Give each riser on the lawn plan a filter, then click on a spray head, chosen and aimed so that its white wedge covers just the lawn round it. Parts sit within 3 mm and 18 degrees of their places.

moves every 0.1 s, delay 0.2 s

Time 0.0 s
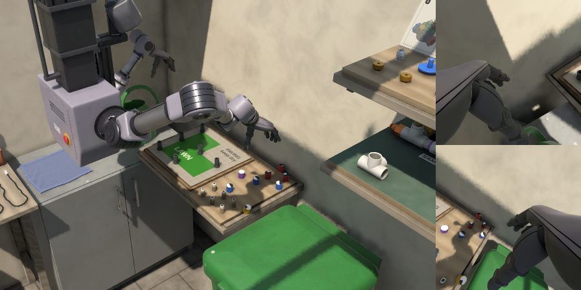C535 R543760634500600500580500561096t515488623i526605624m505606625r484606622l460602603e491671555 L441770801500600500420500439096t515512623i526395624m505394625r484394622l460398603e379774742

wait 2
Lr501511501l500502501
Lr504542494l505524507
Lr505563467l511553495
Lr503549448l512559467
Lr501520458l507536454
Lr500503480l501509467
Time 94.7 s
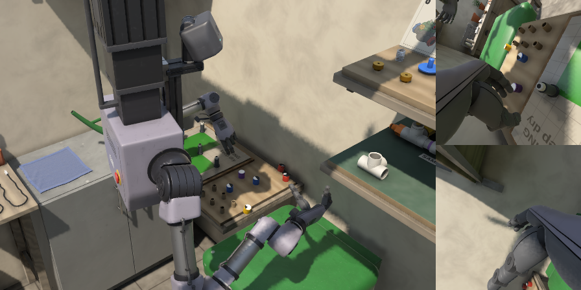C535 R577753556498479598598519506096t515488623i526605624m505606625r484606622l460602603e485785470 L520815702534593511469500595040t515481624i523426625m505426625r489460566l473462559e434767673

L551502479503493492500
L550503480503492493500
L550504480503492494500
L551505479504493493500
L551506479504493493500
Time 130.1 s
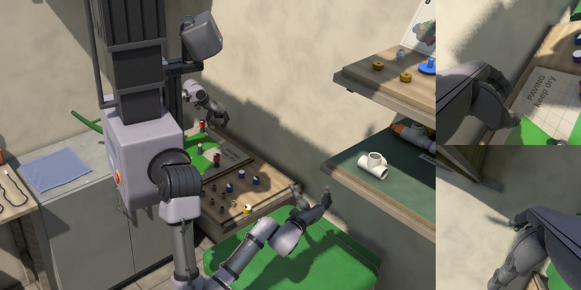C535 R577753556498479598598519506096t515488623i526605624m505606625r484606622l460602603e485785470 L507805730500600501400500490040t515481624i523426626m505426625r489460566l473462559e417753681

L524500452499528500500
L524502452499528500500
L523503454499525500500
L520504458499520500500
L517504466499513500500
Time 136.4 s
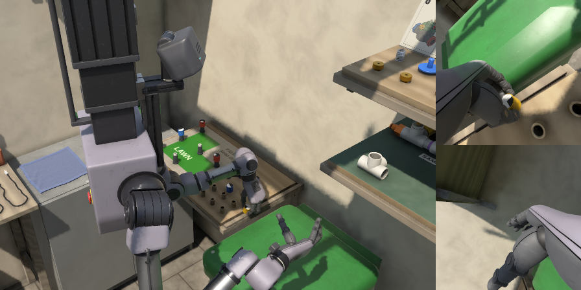C535 R563753520507479597598519497096t515488623i526605624m505606625r484606622l460602603e463785443 L535836627482596522442472576024t515474624i522435625m505436626r489460566l473462560e461786601

Lm500517492r500500497l500500497
Lr500500497l500500498
Lr500500497l500500498
Lt505465485r500500497l500500498
hold
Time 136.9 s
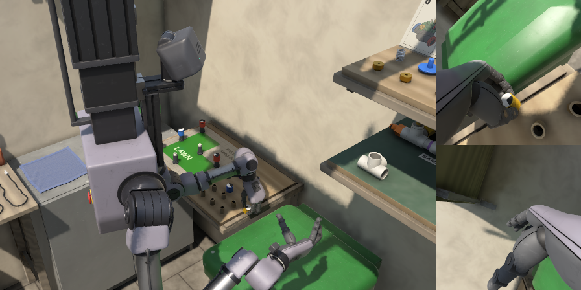C535 R563753520507479597598519497096t515488623i526605624m505606625r484606622l460602603e463785443 L535836628482596522442472576021t514471623i522435625m505435625r489460561l473462556e461786601

Lt505466485m500517492r500499497l500499498
Lt505467486l500499498
hold
L500500499t505468487i499518494m500516493r500499499l500499498
Lr500499499
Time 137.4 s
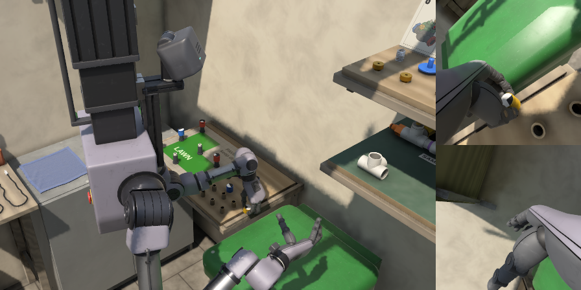C535 R563753520507479597598519497096t515488623i526605624m505606625r484606622l460602603e463785443 L535836628482596522442472576021t515471624i522435625m505436625r488459557l473461553e461786601

Lr500499499l500499499
Lt504469487i499517494r500499499
Lm500515493
L500494500t505466485i498519493m500517492
L499482501499500498500t505465485
L497471506497495496500
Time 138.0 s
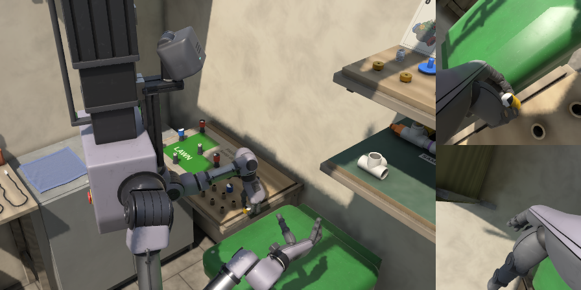C535 R563753520507479597598519497096t515488623i526605624m505606625r484606622l460602603e463785443 L535836627482596522442472576021t515471624i522435625m505436625r488457556l472460551e461786601

L492464514495487493500
L489465521495480491500t505461481i498522491m500520490
L486472525496475491500t506457476i498525489m500522488
L485479527496472491500t507453473i498527488m500525487
L485484528495471492500
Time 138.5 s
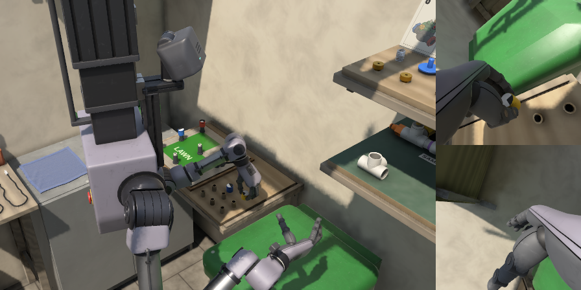C535 R563753520507479597598519497096t515488623i526605624m505606625r484606622l460602603e463785443 L531819635490599512421485559020t515471623i522436625m505436625r488457556l472460551e449788612

L484486530495471493500
L484489531495471493500
L484491531496471495500
L484492531498471497500
L485493530499471499500t508457477i498524490m500523488
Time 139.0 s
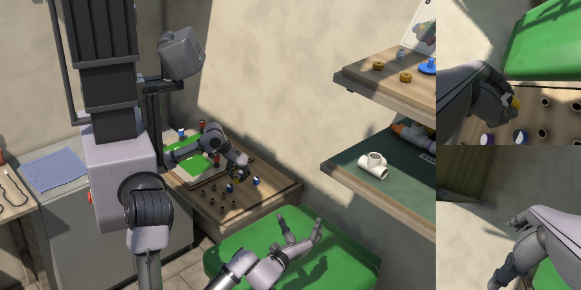C535 R563753520507479598598519497096t515488623i526605624m505606625r484606622l460602603e463785443 L524813649499600502401499516020t514470623i522436625m505435625r488457556l472460551e430785626

L484494531500471500500t507461481i498522491m500520490
L484495531500471500500t508457477i498524490m500523488
L484496531501471500500t508453472i498527488m500525486
L484497531501472500500
L483497531500472500500
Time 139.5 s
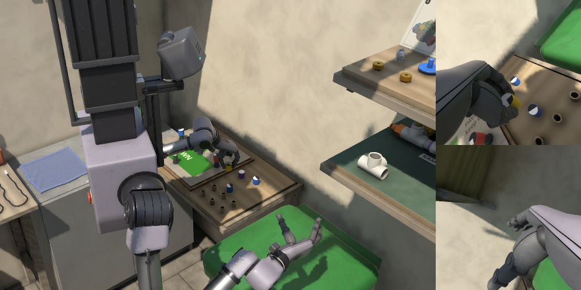C535 R563753520507479597598519497096t515488623i526605624m505606625r484606622l460602603e463785443 L516809665500600500407500464020t515470624i522435625m505436625r488457556l472460551e417780634

L483497531500471500500
L484498532500470500500
L484499531500471500500
L484499531501471501500
L484499531501471501500
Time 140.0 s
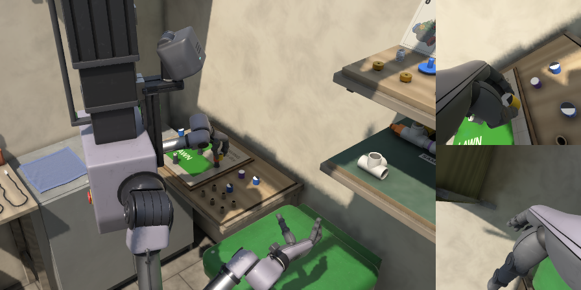C535 R563753520507479597598519497096t515488623i526605624m505606625r484606622l460602603e463785443 L507808683501600500442500419020t515470623i522435625m505435625r488457556l472460551e414776639

L484500531500471500500
L484500531500471500500
L484500532500471501500
L484500532500471501500
L484501531501472500500
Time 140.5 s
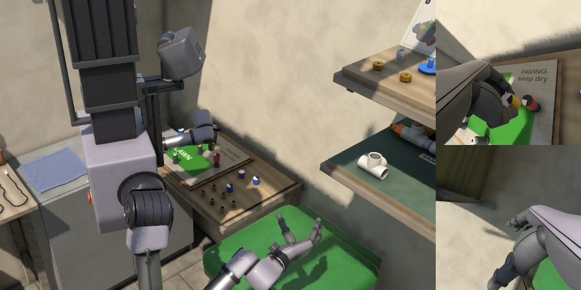C535 R563753520507479597598519497096t515488623i526605624m505606625r484606622l460602603e463785443 L498808700500600500491500400020t515470623i522435625m505435625r488457556l472460551e421775642

L483502533501472500500
L481503535500474501500
L483503534500480501500
L485504529500488500500
L490503519501495500500
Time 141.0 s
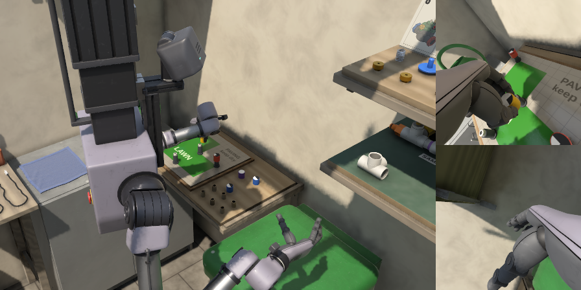C535 R563753520507479597598519497096t515488623i526605624m505606625r484606622l460602603e463785443 L489809718500600500537500407020t515470623i522435625m505435625r488457556l472460551e431771647

L495502508
hold
hold
L500500500
L500505501
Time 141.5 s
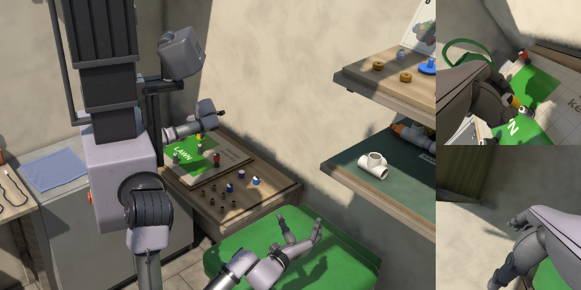C535 R563753520507479597598519497096t515488623i526605624m505606625r484606622l460602603e463785443 L487810723500600501541500409020t515470623i522435625m505435625r488457556l472460551e432769648

L500515501
L500521500
L500522499
L500518500500501500500
L500517500
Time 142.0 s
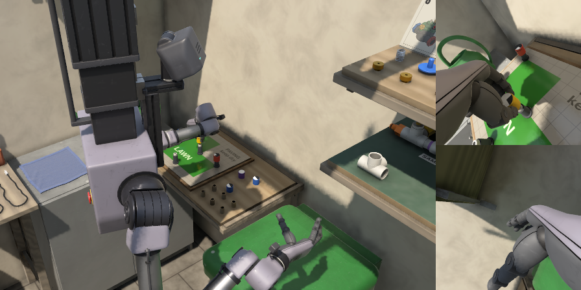C535 R563753520507479597598519497096t515488623i526605624m505606625r484606622l460602603e463785443 L486816723500600500541500409020t515470623i522435625m505435625r488457556l472460551e433771647

L500514499500500500500
L499513497
L499511497
L499510496
hold
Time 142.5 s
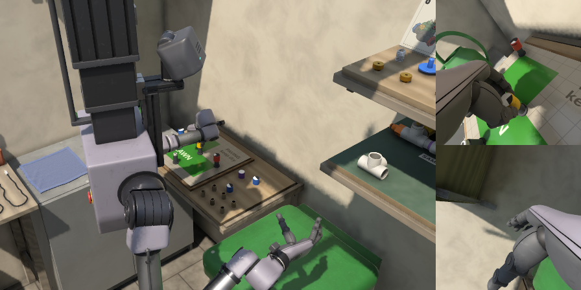C535 R563753520507479597598519497096t515488623i526605624m505606625r484606622l460602603e463785443 L486822723500600501541501409020t515470623i522435625m505436625r488457556l472460551e435773644

hold
L498514495
L497519493
L496522491
L496522490
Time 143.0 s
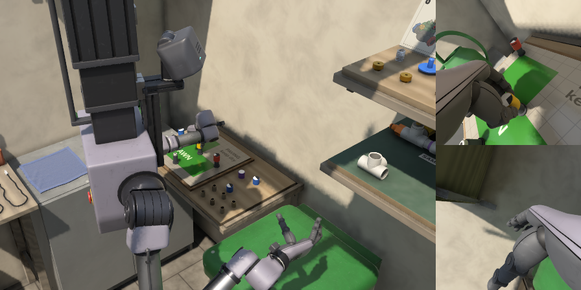C535 R563753521507479597598519497096t515488623i526605624m505606625r484606622l460602603e463785443 L486823723500600501540501409020t515470623i522435625m505435625r488457556l472460551e435773644

L496522490
L497521491
L497515493t507453472i498526489m500524488
L498509496
L499504498
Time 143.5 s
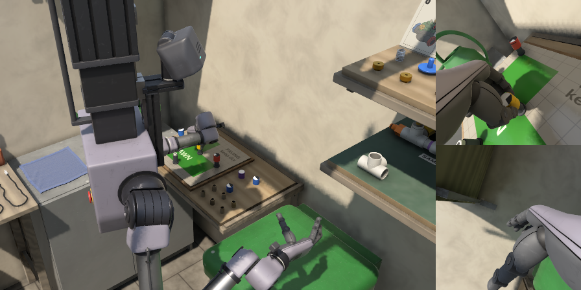C535 R563753521507479597598519497096t515488623i526605624m505606625r484606622l460602603e463785443 L486824723500600503540502409020t515470623i522436625m505436624r488457556l472460551e434774643

L500500500
L500499500
hold
hold
Lt504473490i499514496m500513495
Lt501500500i500501500m500501500
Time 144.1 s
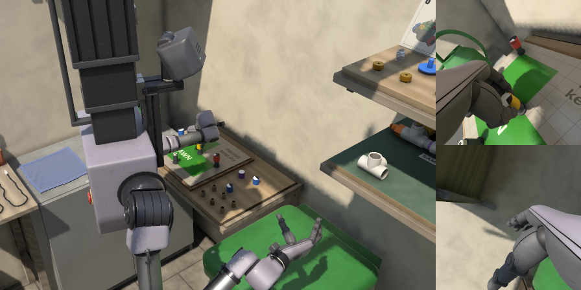C535 R563753520507479597598519497096t515488623i526605624m505606625r484606622l460602603e463785443 L486823723500600501541501409020t514470623i522436625m505435625r488457556l472460551e436773644

Lt500501500i500499500m500499500
hold
Lt500499500i500499500m500499500
Lt500500499m500499500
Lt500503500i500496500m500495500
Lt500505500i500495500m500495500r500502505l500501504
Lt500503501r500501505l501502505
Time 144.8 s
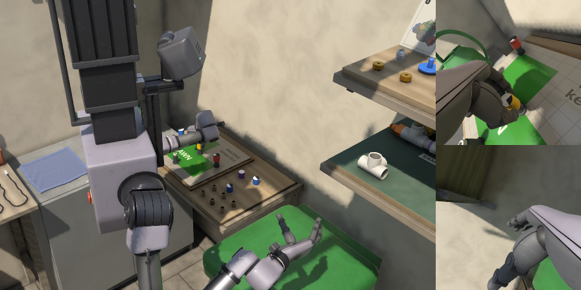C535 R563753520507479597598519497096t515488623i526605624m505606625r484606622l460602603e463785443 L486823723500600500541500409027t514474623i522432626m505432625r488457556l472460551e435773644

Lt501501501i500499500m500500501r500501505l501502506
L500494500t501503501i500497500m500497500r500501505l500501504
L500484500i500498500m500498500r500501505l500500503
L506478495500501500500
L519480485500502500500
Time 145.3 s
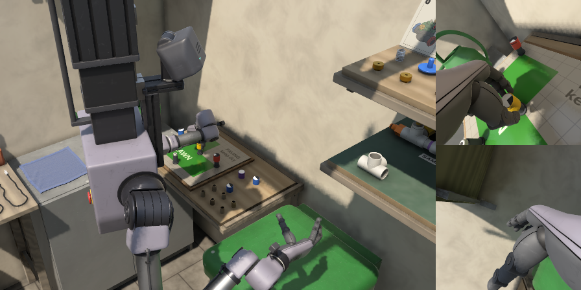C535 R563753520507479597598519497096t515488623i526605624m505606625r484606622l460602603e463785443 L486821723500600500541500409038t515479625i523427626m505427625r489460564l473462558e435772645

L531487475499505500500
L539494469499508500500
L541498467500510500500
L542499466500510500500
L543500465500510500500
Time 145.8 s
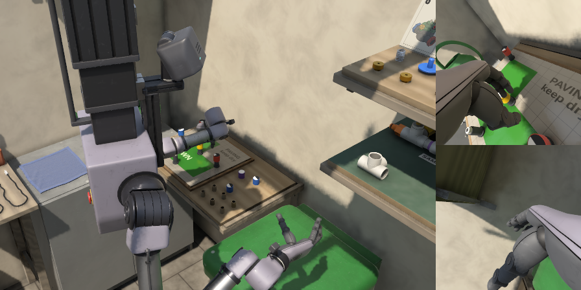C535 R563753520507479597598519497096t515488623i526605624m505606625r484606622l460602603e463785443 L502814710500600500531500405039t515480625i523426626m505426625r489460566l473462559e443776638

L543501466500510500500
L541502467500510500500
L542502466500510500500
L542504466500510500500
L542505467500510500500
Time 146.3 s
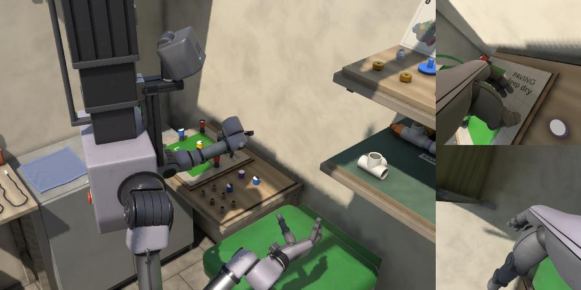C535 R563753520507479597598519497096t515488623i526605624m505606625r484606622l460602603e463785443 L524815692500600500513500401039t515480625i523426626m505426625r489460566l473462559e459780624

L541507467500510499500
L538510469500509499500
L530512475500506500500
L524512482500504500500
L514509489
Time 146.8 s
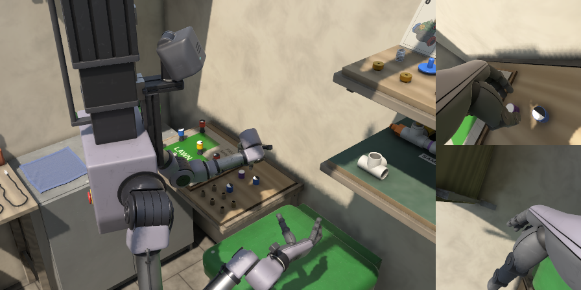C535 R563753520507479597598519497096t515488623i526605624m505606625r484606622l460602603e463785443 L544819676500600500497500400039t515480625i523426626m505426625r489460566l473462559e472778611

L505504495
L501501499
hold
hold
L499512501
L499525501
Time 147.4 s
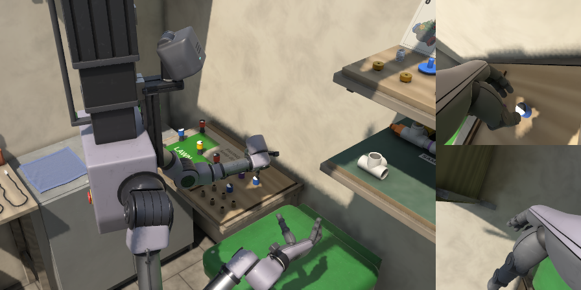C535 R563753520507479597598519497096t515488623i526605624m505606625r484606622l460602603e463785443 L548821673500600500495500400039t515480625i523426626m505426625r489460566l473462559e474777609

L499532501499500500500
L500532500t500497500i500502500m500502500
L500524501t500495499
L500515500t501487498i500506499m500506499r500500499l500500499
L500506500t500499500i500501500m500501500r500500501l500500501
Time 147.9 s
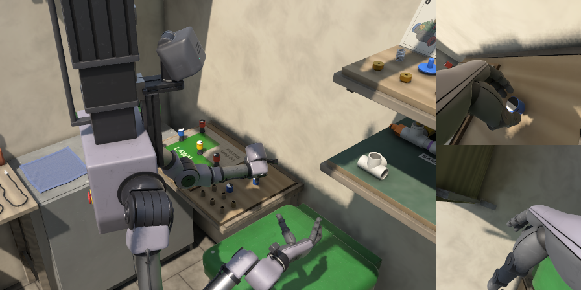C535 R563753520507479597598519497096t515488623i526605624m505606625r484606622l460602603e463785443 L548834673500600499495499400036t515479625i523427626m505427625r489460566l473462559e475777609

L500502500m500501500r500500501l500500501
Lt499506500i500499500m500499500
Lt500499500i500502500m500501500
Lt500495500i500505500m500505500
Lt500496500
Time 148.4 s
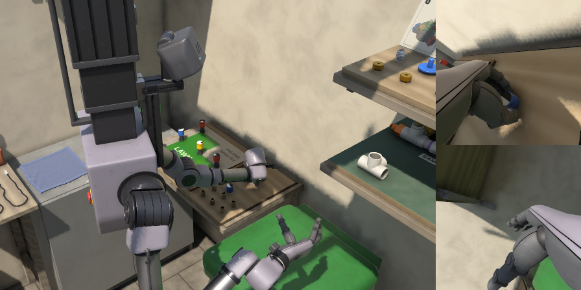C535 R563753520507479597598519497096t515488623i526605624m505606625r484606622l460602603e463785443 L548837673500600500495500400032t515476624i523429625m505430625r489460566l473462560e475776609

Lt500496500i500505500m500505500
Lt500499500i500501500m500501500
Lt502479493i499510497m500509496r500500498l500500498
Lt505460482i498519493m500517492r500500497
Lt507450470i498527488m500524487r500500497l500500497
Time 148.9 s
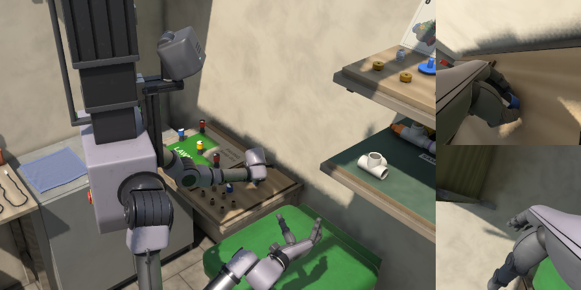C535 R563753520507479597598519497096t515488623i526605624m505606625r484606622l460602603e463785443 L548837673500600500495500400024t515473625i522434626m505434625r489460566l473462560e475776609

Lt507453472r500500497
Lt508453472i498528488m500526487r500500497l500500498
Lm500526486r500500497l500500498
Lt508455474i498527489m500525487r500500497l500500498
Lt507458477i498525490m500523488r500499497l500500498
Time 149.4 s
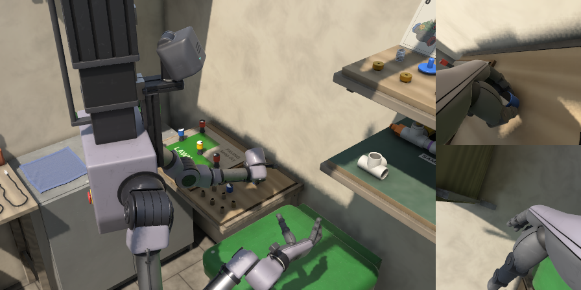C535 R563753520507479597598519497096t515488623i526605624m505606625r484606622l460602603e463785443 L548837673500600500495500400020t514469623i522435625m505435625r489460561l473462556e475776609

L500498500t508456476m500524488r500499497l500499498
L500488500t508454472i498527488m500526486l500499498
L498477501500503500500t509453472i498528488r500499498l500499498
L493467503500511500500
L486465505500519500500r500499499l500499499
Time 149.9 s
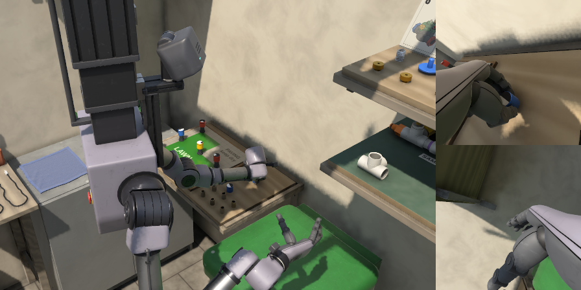C535 R563753520507479597598519497096t515488623i526605624m505606625r484606622l460602603e463785443 L548834673500600500495500400020t514469623i522434625m505435625r488459557l473461553e475777609

L480469507500525500500l500499499
L478475508500528500500
L476482509500529500500
L474485510500529500500
L473487510500529500500
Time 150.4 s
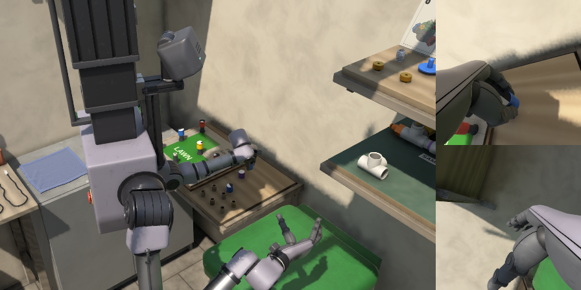C535 R563753520507479598598519497096t515488623i526605624m505606625r484606622l460602603e463785443 L539818676500600500457500410020t515469624i522434625m505435625r488457556l472460551e460784614

L472489510500529500500
L472491511499529500500
L471492511499529500500
L470492511499530500500
L470494511499529500500
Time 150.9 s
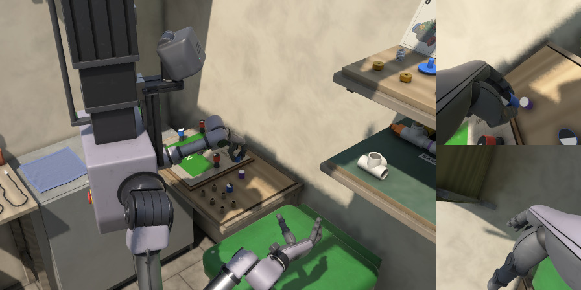C535 R563753520507479598598519497096t515488623i526605624m505606625r484606622l460602603e463785443 L523812682500600501414500449020t515469624i522434625m505435625r488457556l472460551e429779636

L471495512499529500500
L470495512499529500500
L469496513499529500500
L469497513499529500500
L470498513499528500500
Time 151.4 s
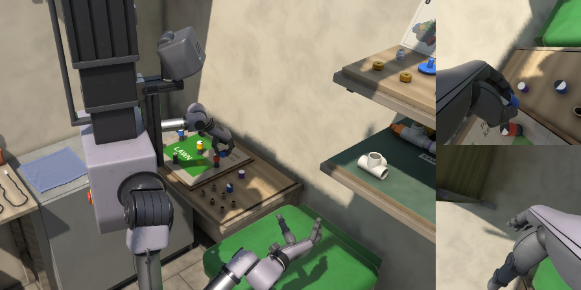C535 R563753520507479598598519497096t515488623i526605624m505606625r484606622l460602603e463785443 L509809686499600501400499495020t515469624i522434625m505435625r488457556l472460551e411761654

L470498513499528500500
L470498514499528500500
L469497514499529499500
L469498513499529500500
L470499512500529500500
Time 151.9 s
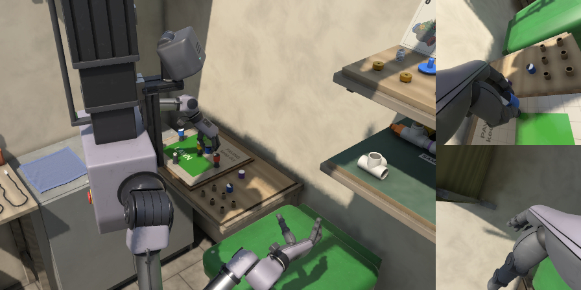C535 R563753520507479597598519497096t515488623i526605624m505606625r484606622l460602603e463785443 L492808693500600500414500551020t515469624i522434625m505435625r488457556l472460551e407738666

L470501512500529500500
L469501513500529501500
L468501512500529501500
L468502512500528501500
L466503513500528502500
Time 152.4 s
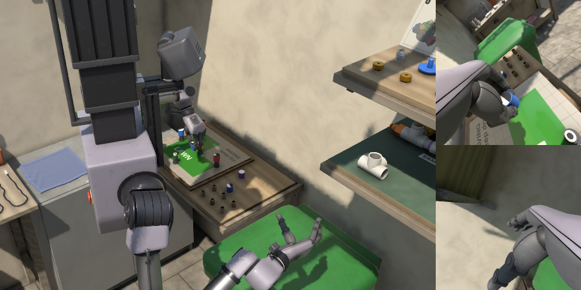C535 R563753520507479597598519497096t515488623i526605624m505606625r484606622l460602603e463785443 L478808698501600500447500585020t515469624i522434625m505435625r488457556l472460551e412741666

L464504513500526502500
L467505511500518501500
L472505510500509501500
L484503506
L494501503
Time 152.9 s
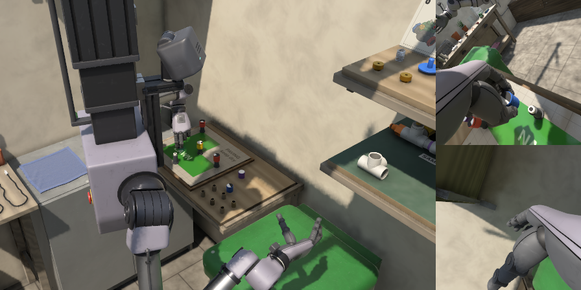C535 R563753520507479597598519497096t515488623i526605624m505606625r484606622l460602603e463785443 L460810705501600500487500599020t515469624i522434625m505435625r488457556l472460551e417744665

L499501501500500501500
hold
hold
L499510500500499501500
L498520501500498501500
